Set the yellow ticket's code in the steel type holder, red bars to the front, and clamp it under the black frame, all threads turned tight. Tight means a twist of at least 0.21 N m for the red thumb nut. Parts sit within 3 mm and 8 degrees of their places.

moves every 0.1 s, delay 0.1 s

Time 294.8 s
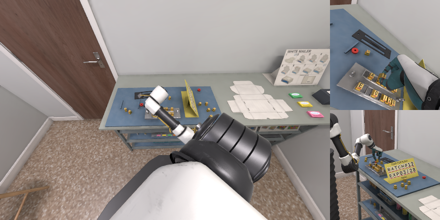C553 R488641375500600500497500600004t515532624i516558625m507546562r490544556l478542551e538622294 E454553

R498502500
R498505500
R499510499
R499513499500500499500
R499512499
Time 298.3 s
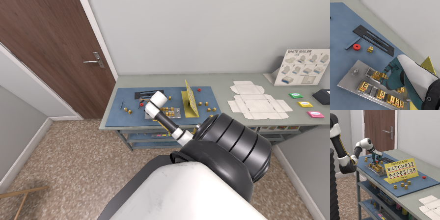C553 R488650375499600500499500600004t516533624i516559626m507546562r490544556l478542551e538623290 E454553

R499498500
R499498500
hold
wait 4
R499500498500499496500
R499502498501498493500
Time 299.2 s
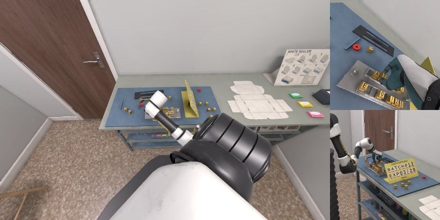C553 R488650375500600500499500600004t516533624i516559626m507546562r490544556l478542551e538623290 E454553

R498503499501498494500
R498502499
hold
R499499498
R500499498
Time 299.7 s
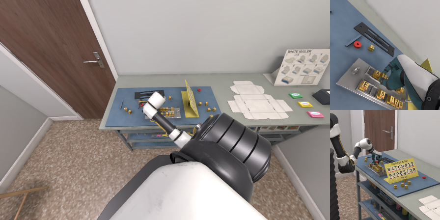C553 R488651375506600501497500600004t516533624i516559626m507546562r490544556l478542551e534624289 E454553

hold
R501499499
R501500499
R501500500
R500500500
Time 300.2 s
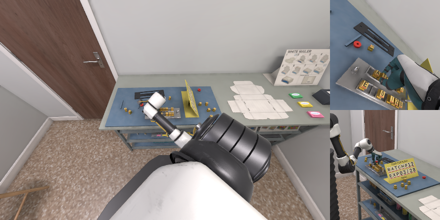C553 R488651374506600501497499600004t516533624i516559626m507546562r490544556l478542551e535624289 E454553

R498499500
hold
R498499499
R500500498
R500501498
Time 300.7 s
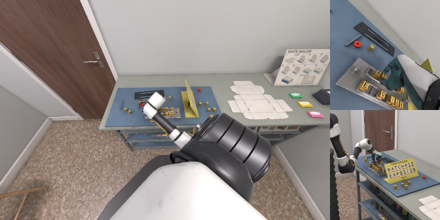C553 R488652375506600501497500600004t516533624i516559626m507546562r490544556l478542551e534624289 E454553

hold
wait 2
R499500499
R499502499t501510497i502490497
R499502499t500503499i500497499
R500501499t500499500i500501500
